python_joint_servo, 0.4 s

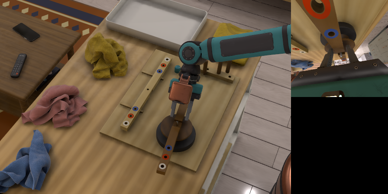R joints 10 12 105 42 69 -107, 756 13 91, 12 61 -78, -98 19 0, 42. Camera 788 1028 1348, 6 -65 -76, -99 -11 2
arm.servo_j([0.182, 0.206, 1.824, 0.726, 1.208, -1.866])
arm.gripper.move(0.042)

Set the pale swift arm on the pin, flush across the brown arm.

arm.servo_j([0.192, 0.197, 1.806, 0.718, 1.235, -1.856])
